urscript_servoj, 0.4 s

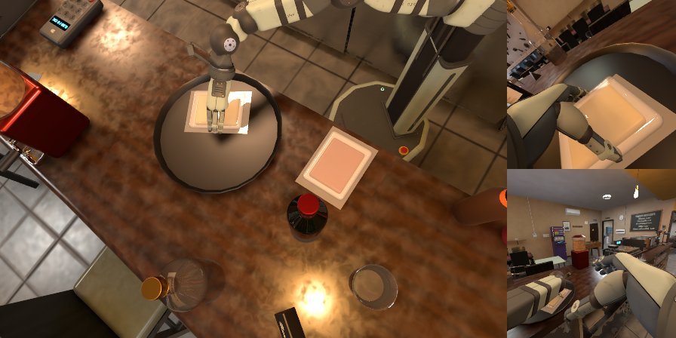R joints 149 45 89 139 65 16 46, 416 -39 314, 41 75 -52, 91 -30 29, 81, tips 13 -10 103, 18 89 104, 3 90 105, -11 90 102. L joints 108 -15 -8 40 36 -47 61, 711 220 20, 23 -7 -97, -27 -96 0, 81, tips 13 20 99, 17 -95 102, 3 -99 100, -11 -99 97. Torso joints 845. Camera 563 659 767, 9 -32 -94, -98 16 -14
servoj([2.6064, 0.7816, 1.5603, 2.4240, 1.1392, 0.2785, 0.8081]) # right
rq_move(0) # right
set_thumb([0.013, -0.010, 0.103]) # right
set_index([0.018, 0.089, 0.104]) # right
set_middle([0.003, 0.090, 0.105]) # right
set_ring([-0.011, 0.090, 0.102]) # right
servoj([1.8843, -0.2627, -0.1459, 0.6987, 0.6302, -0.8154, 1.0733]) # left
rq_move(0) # left
set_thumb([0.013, 0.020, 0.099]) # left
set_index([0.017, -0.095, 0.102]) # left
set_middle([0.003, -0.099, 0.100]) # left
set_ring([-0.011, -0.099, 0.097]) # left
set_torso([0.845])

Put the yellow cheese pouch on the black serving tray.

servoj([1.8914, -0.2591, -0.1396, 0.7114, 0.6309, -0.8065, 1.0715]) # left
set_index([0.018, -0.098, 0.099]) # left
set_ring([-0.011, -0.098, 0.098]) # left
